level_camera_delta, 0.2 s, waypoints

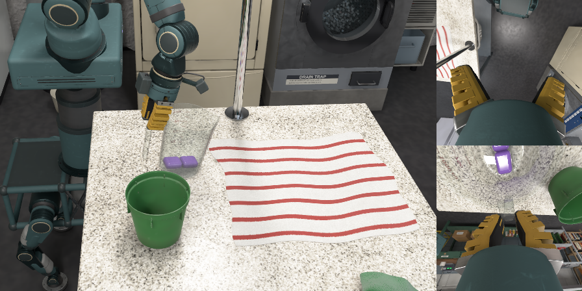R -108 683 948, -27 96 -11, 38 0 -93, 18. L -42 388 1475, 0 100 0, -13 0 99, 87. Camera 848, 3 62 78, 100 -6 0

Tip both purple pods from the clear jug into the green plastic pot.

R481514493506500487488 L500500500500500500501
